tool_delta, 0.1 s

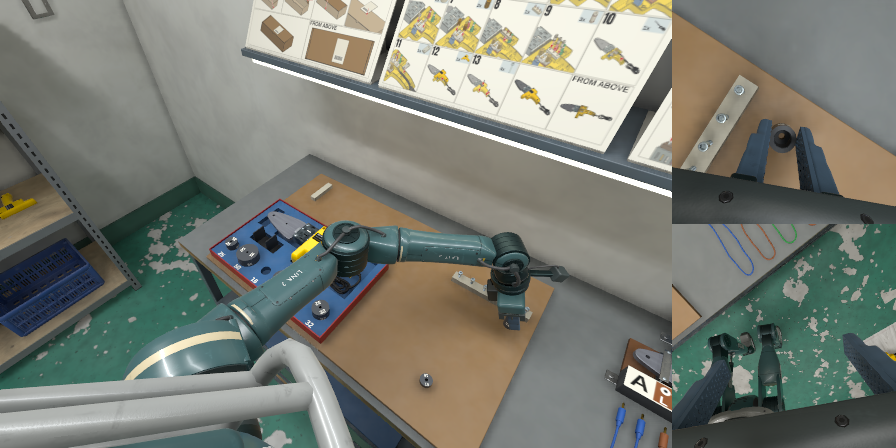R 319 402 -114, 0 100 0, 46 0 -89, 110. L 367 693 384, 32 94 -12, -35 0 -94, 25. Base. Camera 1561, -3 71 71, 100 4 0

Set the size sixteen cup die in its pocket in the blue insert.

R500500500 L501501462500500501489 B500500500
